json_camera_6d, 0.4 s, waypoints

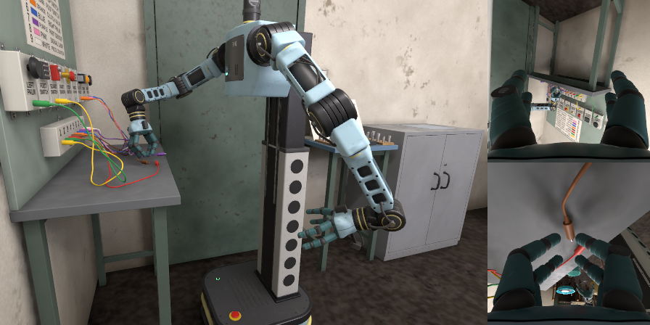R -389 -35 1103, 21 98 3, 65 -17 74, 19, tips 19 -18 129, 19 17 129, -19 17 129, -19 -17 129. L 192 193 822, -85 27 46, -37 33 -87, 112, tips 19 66 131, 19 -66 131, -19 -66 131, -19 66 131. Base. Camera 1101, 2 -97 -24
{"right": {"position": [-0.389, -0.035, 1.103], "rotation": [-0.730, 0.133, 0.671, 0.651, -0.166, 0.741], "gripper": 0.019, "thumb": [0.019, -0.018, 0.129], "index": [0.019, 0.017, 0.129], "middle": [-0.019, 0.017, 0.129], "ring": [-0.019, -0.017, 0.129]}, "left": {"position": [0.192, 0.193, 0.822], "rotation": [0.385, 0.905, 0.182, -0.368, 0.331, -0.869], "gripper": 0.112, "thumb": [0.019, 0.066, 0.131], "index": [0.019, -0.066, 0.131], "middle": [-0.019, -0.066, 0.131], "ring": [-0.019, 0.066, 0.131]}, "base": [0.000, 0.000, 0.000]}

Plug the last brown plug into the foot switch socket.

{"right": {"position": [-0.388, -0.010, 1.109], "rotation": [-0.744, 0.138, 0.653, 0.633, -0.164, 0.756], "gripper": 0.026, "thumb": [0.019, -0.021, 0.131], "index": [0.019, 0.021, 0.131], "middle": [-0.019, 0.021, 0.131], "ring": [-0.019, -0.021, 0.131]}, "left": {"position": [0.191, 0.193, 0.822], "rotation": [0.385, 0.905, 0.181, -0.368, 0.330, -0.869], "gripper": 0.112, "thumb": [0.019, 0.066, 0.131], "index": [0.019, -0.066, 0.131], "middle": [-0.019, -0.066, 0.131], "ring": [-0.019, 0.066, 0.131]}, "base": [0.000, 0.000, 0.000]}
